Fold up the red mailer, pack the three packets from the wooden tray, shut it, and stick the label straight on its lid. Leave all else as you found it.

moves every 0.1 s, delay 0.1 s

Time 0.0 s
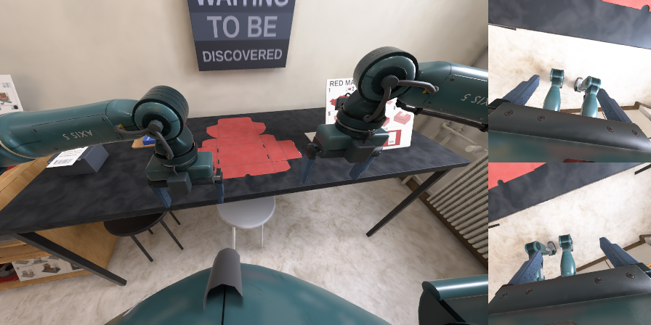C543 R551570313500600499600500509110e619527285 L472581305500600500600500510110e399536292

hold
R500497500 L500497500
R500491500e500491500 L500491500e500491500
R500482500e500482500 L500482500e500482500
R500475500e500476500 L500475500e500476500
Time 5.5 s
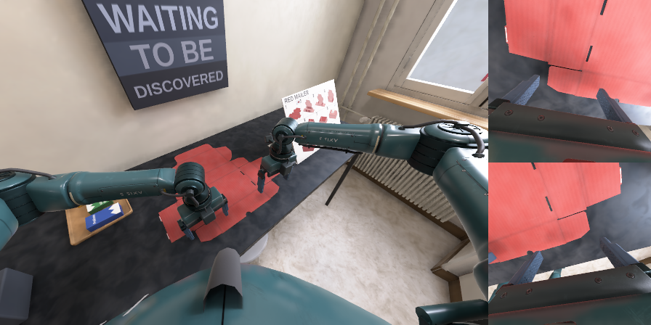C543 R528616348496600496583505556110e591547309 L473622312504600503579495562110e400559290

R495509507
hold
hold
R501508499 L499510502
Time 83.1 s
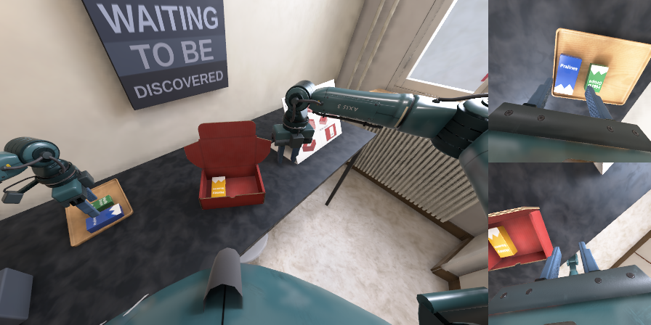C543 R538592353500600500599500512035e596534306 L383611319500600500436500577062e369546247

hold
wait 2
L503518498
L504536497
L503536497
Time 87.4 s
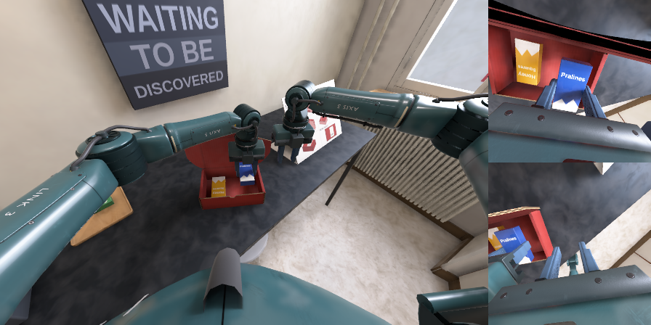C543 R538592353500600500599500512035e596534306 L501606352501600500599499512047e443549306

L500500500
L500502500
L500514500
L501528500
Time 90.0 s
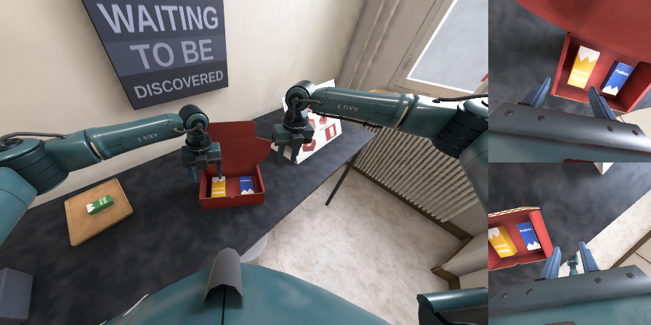C543 R538592353500600500599500512035e596534306 L465603342501600500598499522077e409547298

L434500484500489500500
L434501485500488500500
L433504488499488500500
L434506491499489500500
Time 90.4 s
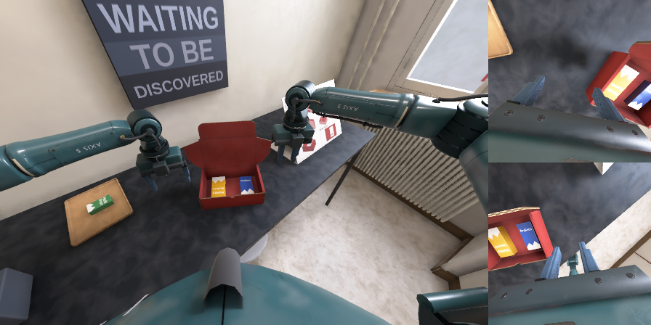C543 R538592353500600500599500512035e596534306 L438604336501600501593499538092e389547283

L433507492499489500500
L433507493500488501500
L434508493500488501500
L434508493500489500500
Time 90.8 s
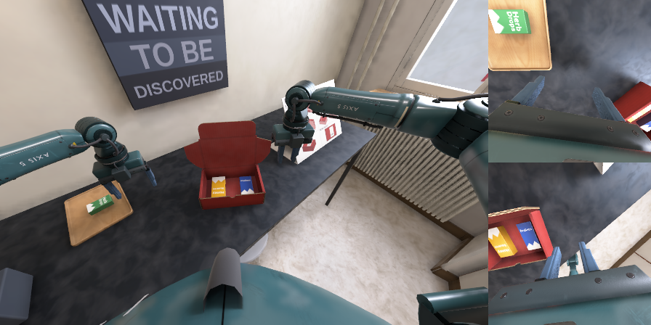C543 R538592353500600500599500512035e596534306 L410606332500600500585499553092e377547267

L433507493500489500500
L433507493500489501500e491496480
L433508493500491501500e494497486
L437507494500494500500e496499490
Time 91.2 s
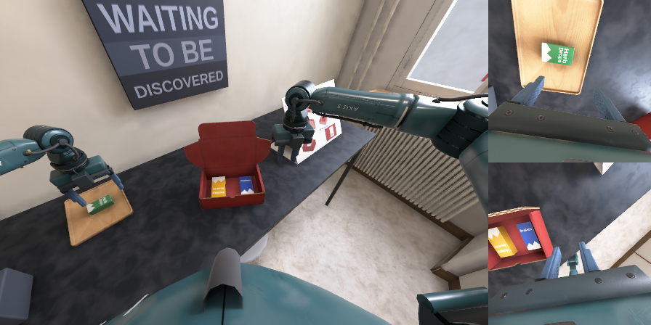C543 R538592353500600500599500512035e596534306 L382610329500600500576500566092e372546256

L460505495500497500500e498500496
L485501499
L499499500500500501500
L501500500
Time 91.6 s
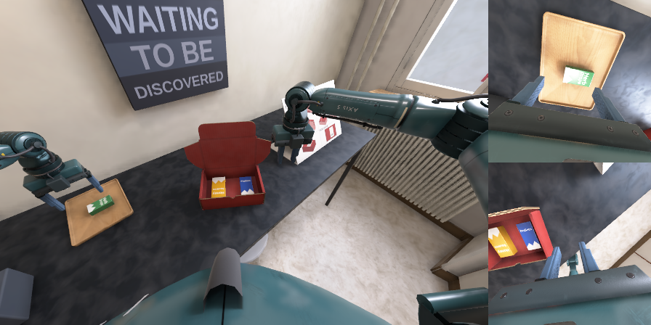C543 R538592353500600500599500512035e596535306 L368611327501600500573499568092e371546253

hold
L502502502
L507513508500499500500
L512524514500498500500
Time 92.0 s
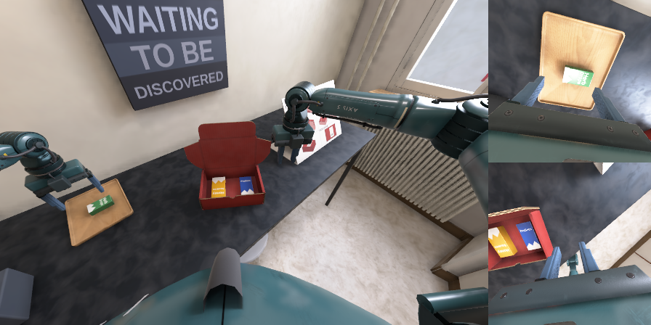C543 R538592353500600500599500512035e596535306 L368612328500600500573500569092e371547254

L510526512500498500500
L504522505
L500518500
L500515499
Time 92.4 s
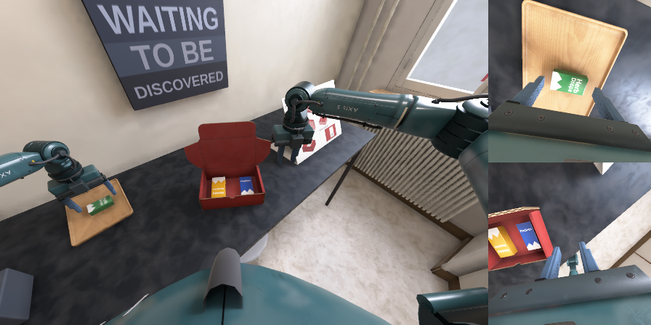C543 R538592353500600500599500512035e596535306 L372622331500600500571500570092e373550259

L500511500
L500507500
L500504500
hold
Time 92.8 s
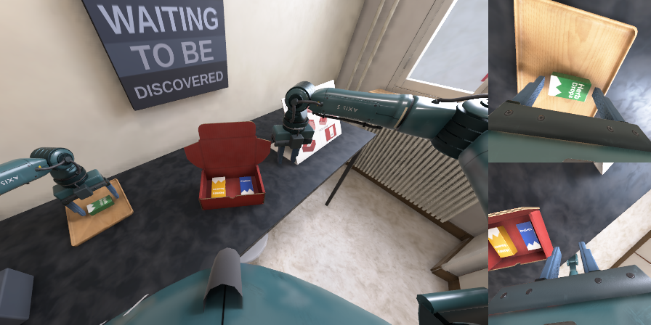C543 R538592353500600500599500512035e596535306 L371626331500600500571500570092e374552260

hold
L500499500500500500467
hold
hold
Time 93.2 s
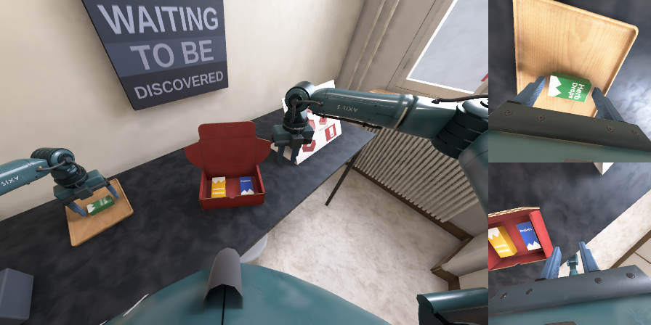C543 R538592353500600500599500512035e596535306 L371627331500600500571500570086e374552260

hold
hold
hold
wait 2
L503475501
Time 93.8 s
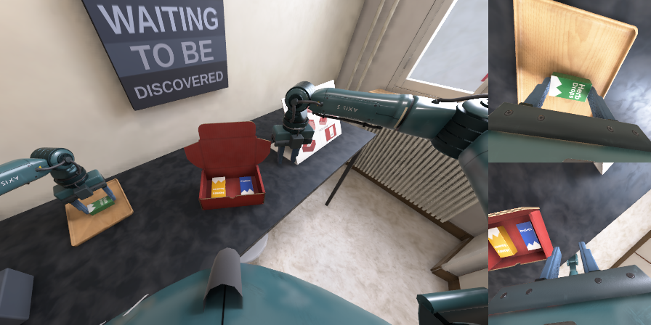C543 R538592353500600500599500512035e596535306 L371627331500600500571500570069e374552260

L510453502500499500500
L528454503500495500500
L548473505500490500500
L559486507499486500500e506496514
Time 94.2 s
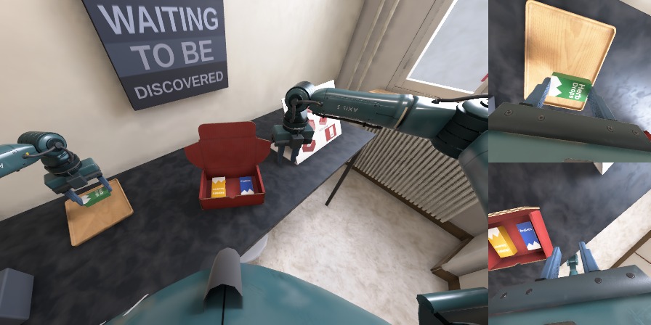C543 R538592353500600500599500512035e596535306 L377613332500600500569500572069e373548259

L562491507499484500500e509498519
L563492506500484500500e512499524
L563493506500484500500
L564493507500483499500
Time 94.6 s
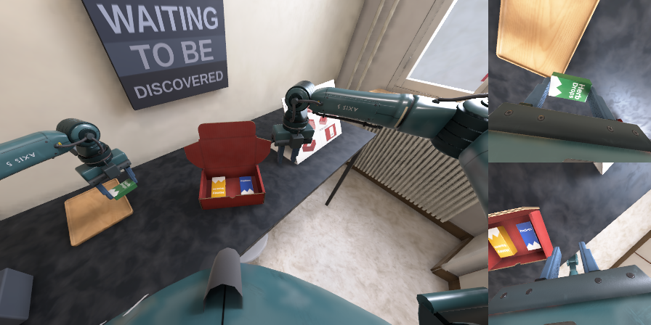C543 R538592353500600500599500512035e596534306 L402608335500600500552500585069e376546266

L563493507500483499500
L562493507500484499500
R500500500 L563494507500484500500
L563496507500483500500
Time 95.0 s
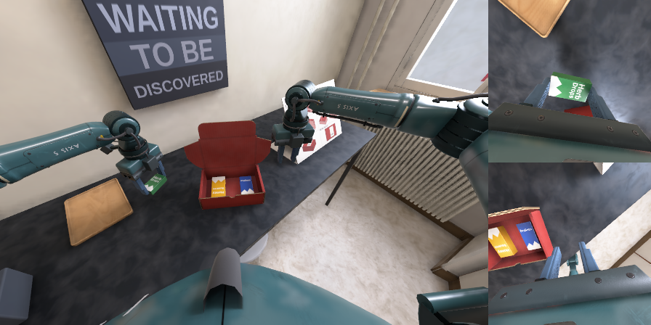C543 R538591353500600500599500512035e596534306 L429605338500600500530500595069e385547278

L563498508500483500500
L562500509501484500500
L562501509501484500500e544501529
L562501509500485499500e546500526
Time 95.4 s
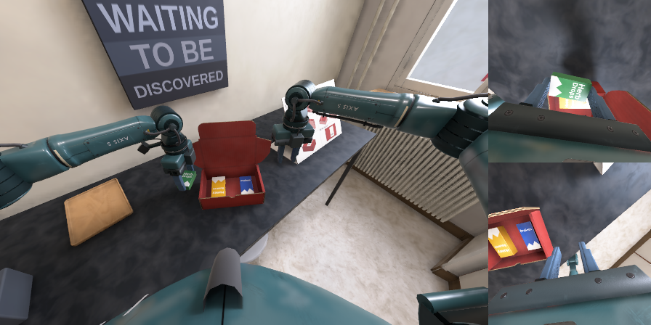C543 R538591353500600500599500512035e596534306 L455604342500600500507500600069e400549292

L562501509500487499500
L559505511501492500500
L553508512501497500500
L533506508
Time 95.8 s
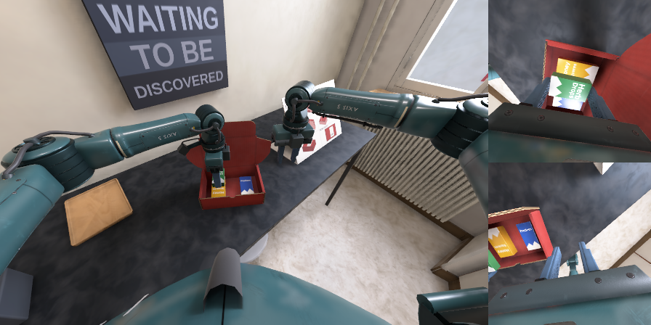C543 R538592353501600500599499512035e596534306 L481605346500600500489500599069e421549302

hold
L499500501
hold
hold
